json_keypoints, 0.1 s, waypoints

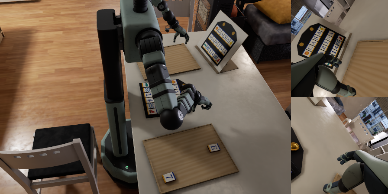R 351 -209 90, 0 0 -100, 99 12 0, 66, tips 13 0 104, 20 79 105, 5 79 105, -8 34 55. L 367 366 127, -1 -1 -100, -96 27 0, 67, tips 12 1 105, 20 -79 106, 5 -79 106, -8 -34 55. Base. Camera -74 -1090 1170, 9 68 -73, 99 -13 0
{"right": {"points": [350.5, -208.7, 209.6, 308.1, -214.3, 89.5, 393.8, -203.7, 89.7], "thumb": [12.6, -0.1, 104.2], "index": [20.3, 78.9, 105.3], "middle": [5.4, 78.9, 105.5], "ring": [-8.4, 34.0, 55.3]}, "left": {"points": [367.5, 367.5, 246.9, 324.7, 377.9, 127.1, 408.8, 354.7, 126.8], "thumb": [12.2, 1.0, 104.9], "index": [19.9, -78.6, 105.7], "middle": [5.5, -78.9, 105.5], "ring": [-8.1, -34.1, 55.2]}, "base": [0.0, 0.0, 0.000]}

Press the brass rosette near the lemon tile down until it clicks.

{"right": {"points": [361.6, -298.1, 231.3, 319.1, -307.0, 111.4, 403.7, -289.6, 111.3], "thumb": [12.7, -0.3, 104.2], "index": [20.3, 79.0, 105.3], "middle": [5.5, 79.0, 105.2], "ring": [-8.4, 34.7, 54.3]}, "left": {"points": [367.3, 368.0, 246.3, 324.3, 378.0, 126.4, 409.1, 355.6, 126.2], "thumb": [12.3, 0.9, 105.0], "index": [20.0, -78.6, 105.8], "middle": [5.5, -79.0, 105.5], "ring": [-8.1, -33.5, 55.5]}, "base": [0.0, 0.2, 0.000]}
